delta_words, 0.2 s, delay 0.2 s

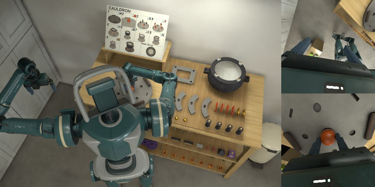R -128 1412 979, 0 100 0, 88 0 48, 48. L -552 1066 729, 0 100 0, 99 0 10, 110. Base. Camera 1469, -3 84 55, 100 4 0

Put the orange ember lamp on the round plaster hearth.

R down 3 tipaway 0 close 10 L right 0
